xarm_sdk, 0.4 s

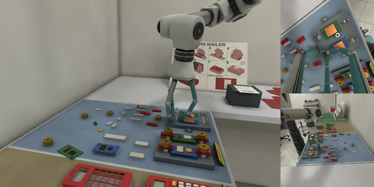R 319 -300 27, 6 -11 -99, -49 86 -12, 18, tips 0 -13 199, 14 8 199, -15 8 199. Base. Camera 308 315 298, 21 -93 -30, -97 -22 2
arm.set_servo_cartesian([318.8, -299.9, 26.7, -173.1, -0.1, -150.3])
arm.set_gripper_position(87)
arm.move_thumb(0.0, -13.2, 199.4)
arm.move_index(13.7, 7.8, 199.1)
arm.move_middle(-15.0, 8.4, 199.0)
base.move(0.0, 0.0, 0.0)

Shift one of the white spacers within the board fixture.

arm.set_servo_cartesian([312.2, -305.3, 63.6, -174.4, -0.9, -142.0])
arm.set_gripper_position(86)
arm.move_thumb(0.0, -15.2, 199.4)
arm.move_index(13.6, 7.5, 199.3)
arm.move_middle(-13.8, 7.7, 199.0)
base.move(0.0, 0.1, 0.0)
